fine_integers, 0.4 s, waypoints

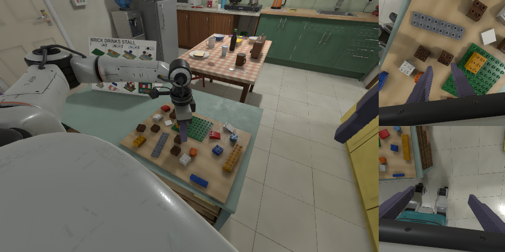R 363 -84 370, 0 0 -100, 0 -100 0, 128. L 411 333 64, 0 0 -100, 62 78 1, 43. Base. Head 41 45. Camera 131 53 511, 53 46 -71, 66 -75 0
36280,-8381,37005,-31408,0,9,12800,41093,33331,6361,10349,29632,78,4257,0,0,0,7198,7923

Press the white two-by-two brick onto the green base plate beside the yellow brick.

36275,-8395,36997,-31407,-6,-7,12800,35789,27532,5674,681,31422,44,4256,-44,-2,5,7194,7922
